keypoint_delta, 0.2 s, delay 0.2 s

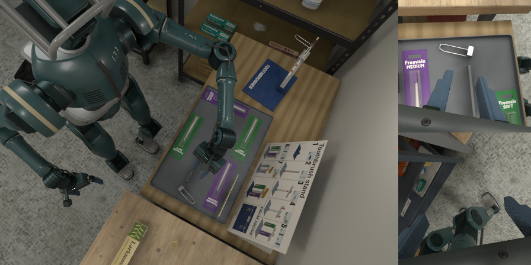R -402 1247 187, 33 95 -1, -88 30 -38, 110. L 67 1010 215, -35 87 -35, -71 -1 70, 35. Base. Camera 2002, 6 94 35, 100 -7 0

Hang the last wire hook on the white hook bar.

R500500500 L465557458471480508468495508
